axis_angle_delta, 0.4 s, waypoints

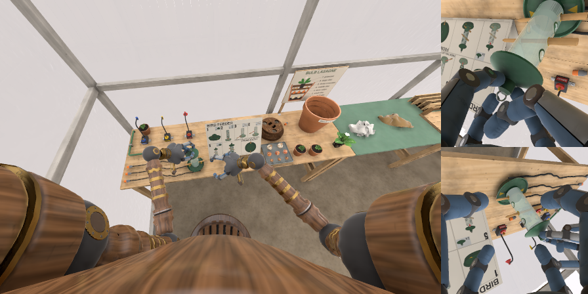R 475 21 222, 23 63 -74, 25 70 67, 101, tips 0 -60 179, 60 0 179, 0 61 179, -60 0 179. L 566 226 208, 46 -46 -76, -55 53 -65, 0, tips 0 -34 122, 20 -13 179, 0 -47 179, -17 -13 179. Base. Camera 97 1 1062, 52 2 -85, 3 -100 0

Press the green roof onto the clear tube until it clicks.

right position: 0.2 0.1 0.0; rotation: -0.17 0.99 -0.01 0.1; gripper: 10.1; thumb: 0.0 0.0 0.0; index: 0.0 0.0 0.0; middle: 0.0 0.0 0.0; ring: 0.0 0.0 0.0
left position: 0.7 -0.7 0.8; rotation: 0.47 0.88 0.07 1.9; thumb: 0.0 0.0 0.0; index: -0.8 1.9 -0.2; middle: 0.0 0.0 0.0; ring: 0.4 1.9 -0.1
base: 0.0 0.0 0.0
